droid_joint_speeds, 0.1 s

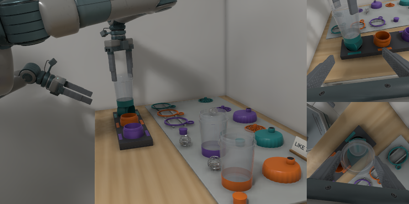R joints 101 39 -106 98 -83 81 -9, 624 -228 204, -1 -1 -100, 91 -41 0, 84. L joints 40 26 -64 124 30 -55 23, 527 -104 132, 43 -75 -50, -87 -50 0, 128. Torso joints 792. Base. Camera -547 -785 427, 91 32 -26, 32 -95 -7

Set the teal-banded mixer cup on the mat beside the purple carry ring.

[0.04, -0.01, -0.06, 0.00, 0.02, -0.04, 2.15, 0.42, 0.00, 0.00, 0.00, 0.00, 0.00, 0.00, 0.00, 0.00, -0.001, 0.000, 0.000, 0.00]
